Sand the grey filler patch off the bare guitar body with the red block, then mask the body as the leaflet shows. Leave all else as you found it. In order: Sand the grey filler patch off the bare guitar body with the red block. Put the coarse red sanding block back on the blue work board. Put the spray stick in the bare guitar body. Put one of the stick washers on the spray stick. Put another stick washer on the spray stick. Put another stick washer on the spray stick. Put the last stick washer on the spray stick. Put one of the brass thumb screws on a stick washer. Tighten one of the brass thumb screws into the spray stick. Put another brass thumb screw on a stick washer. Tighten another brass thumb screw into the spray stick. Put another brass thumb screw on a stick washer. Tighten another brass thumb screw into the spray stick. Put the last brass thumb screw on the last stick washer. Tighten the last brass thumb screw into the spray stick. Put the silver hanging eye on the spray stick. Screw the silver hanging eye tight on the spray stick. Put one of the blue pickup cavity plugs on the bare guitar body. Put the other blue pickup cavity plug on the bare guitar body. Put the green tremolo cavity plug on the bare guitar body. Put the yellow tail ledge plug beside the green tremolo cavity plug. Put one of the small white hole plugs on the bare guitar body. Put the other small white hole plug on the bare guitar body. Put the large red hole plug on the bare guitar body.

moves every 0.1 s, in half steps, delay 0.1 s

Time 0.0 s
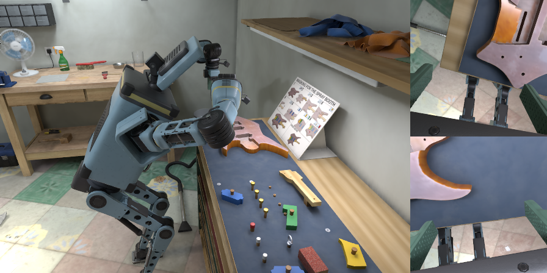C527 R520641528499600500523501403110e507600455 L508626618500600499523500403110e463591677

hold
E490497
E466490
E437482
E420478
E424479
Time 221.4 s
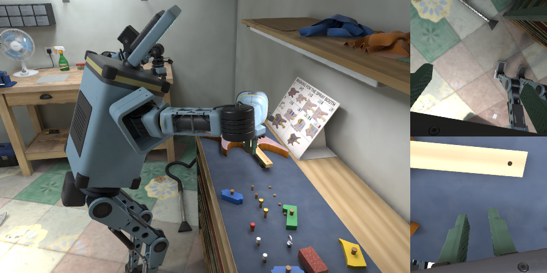C527 R544656507500600500560500420025e522587438 L431633660501600500550499414110e356594663

R501500396498446500500e447530417
R503498396498448502500e443532423
R503500396498448502500e439536427
R501498398498446500500
R501500398498446500500
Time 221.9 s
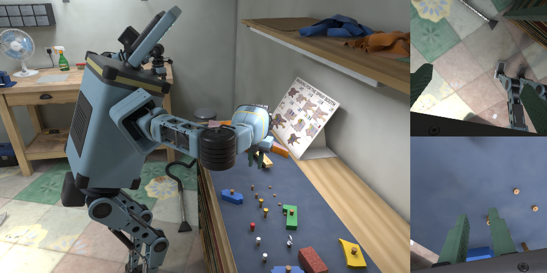C527 R545656479500600500591500458025e507595416 L431633661501600500550500414110e356594663

R501500398498446500500
R501504402498446502500
R501506410498446502500
R501510426498458500500e454530477
R501514446500474500500
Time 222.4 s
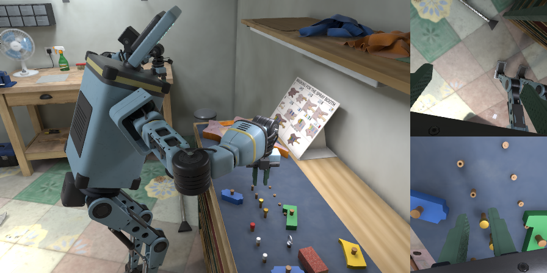C527 R545657454500600500600500506025e490605403 L431633660501600500550500414110e356595663

R500520468500488500500
R500520482
R500512494
hold
hold
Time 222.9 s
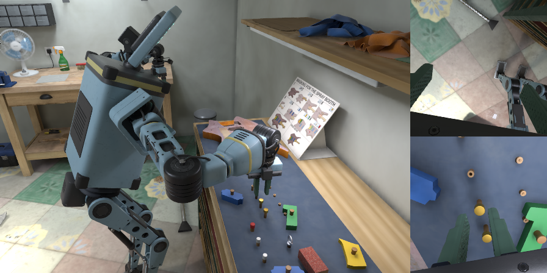C527 R545661447500600500599500515025e485608401 L431633661501600500550500414110e356595663

R500500500
R500502500
R502512498
R502522496
R502528496
R502528498
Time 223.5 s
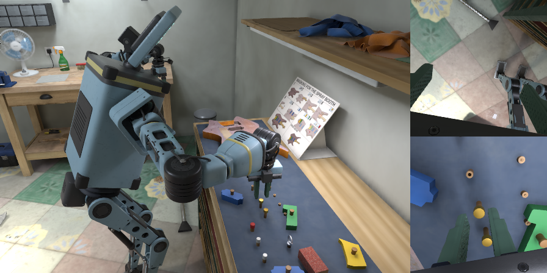C527 R545664447500600500599500514025e485608401 L431633661501600500550500414110e356595663

R502524500
R500516500
hold
R500502500
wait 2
R500500500500498500475
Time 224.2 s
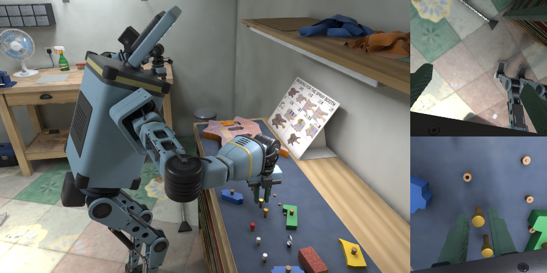C527 R545668447500600500599500514025e485608401 L431633661501600500550500414110e356595663

hold
R500500500500500500500
hold
hold
hold
R500476500
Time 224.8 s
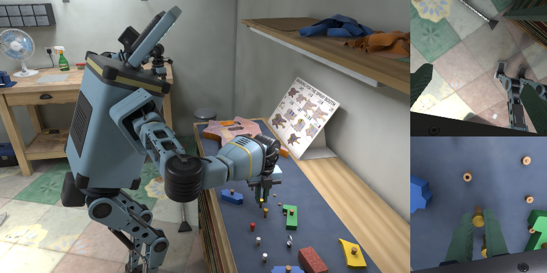C527 R545668447500600500599500515015e485608401 L431633661501600500550500414110e356595663

R500452502
R500426506e504502502
R500416516500498500500
R505436548500482500500
R509468582500466502500
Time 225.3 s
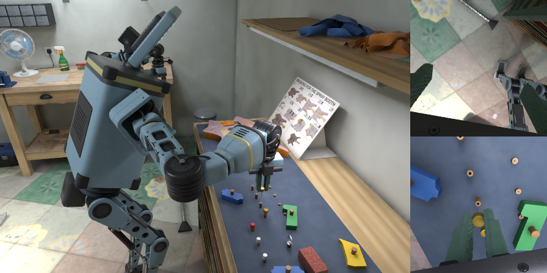C527 R545656448500600500599500515015e486608401 L431633661501600500550500414110e356595663

R511488600500458502500
R510498606500456500500
R510500606500456500500
R510500606500456500500e569458561
R512500606502458500500e563458569
